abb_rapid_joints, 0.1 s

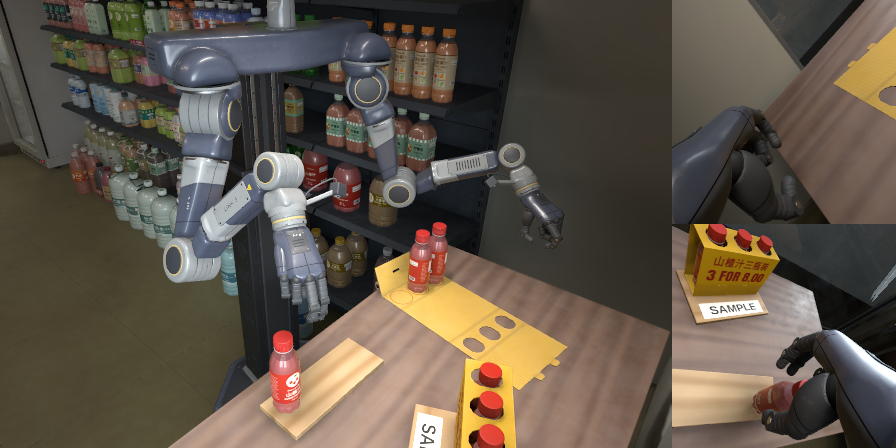R joints 51 26 -62 126 4 -106 35, 425 -220 208, -1 0 -100, 95 -31 -1, 51, tips 16 14 125, 24 79 125, 6 80 126, -10 40 66, -21 39 59. L joints 53 24 -13 84 40 -75 -48, 503 434 112, 17 -3 -99, -97 16 -17, 22, tips 16 -21 107, 17 -73 107, 6 -43 74, -10 -40 66, -22 -39 60. Torso joints 629. Base. Camera 971 -605 735, -68 55 -48, 63 78 1
T_ROB_R: MoveAbsJ [51.0,26.3,-61.5,125.8,4.4,-106.4,35.0], vmax, fine, tool0;
T_ROB_R: g_MoveTo 50.6;
T_ROB_R: Set_thumb [15.5,13.7,124.6];
T_ROB_R: Set_index [24.0,79.1,125.4];
T_ROB_R: Set_middle [5.8,79.6,125.5];
T_ROB_R: Set_ring [-9.9,39.9,65.7];
T_ROB_R: Set_little [-21.5,38.9,59.2];
T_ROB_L: MoveAbsJ [52.6,24.3,-12.7,84.1,39.9,-75.4,-47.7], vmax, fine, tool0;
T_ROB_L: g_MoveTo 21.7;
T_ROB_L: Set_thumb [16.4,-21.3,106.6];
T_ROB_L: Set_index [16.5,-72.7,107.4];
T_ROB_L: Set_middle [6.1,-43.4,74.2];
T_ROB_L: Set_ring [-10.0,-40.4,66.2];
T_ROB_L: Set_little [-21.6,-38.8,60.0];
Set_torso [628.6];
Set_base [0.0,0.0,0.0];

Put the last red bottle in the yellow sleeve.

T_ROB_R: MoveAbsJ [55.7,25.6,-58.3,122.7,3.3,-103.7,33.5], vmax, fine, tool0;
T_ROB_R: g_MoveTo 50.8;
T_ROB_R: Set_thumb [15.6,13.8,124.7];
T_ROB_R: Set_index [24.0,79.2,125.4];
T_ROB_R: Set_middle [5.7,79.6,125.5];
T_ROB_R: Set_ring [-9.9,39.9,65.9];
T_ROB_R: Set_little [-21.3,38.9,59.2];
T_ROB_L: g_MoveTo 21.8;
T_ROB_L: Set_index [16.1,-72.8,107.4];
T_ROB_L: Set_middle [6.1,-42.8,74.0];
T_ROB_L: Set_ring [-10.1,-40.6,66.2];
T_ROB_L: Set_little [-21.4,-38.8,60.1];
Set_base [-0.1,-0.1,0.0];
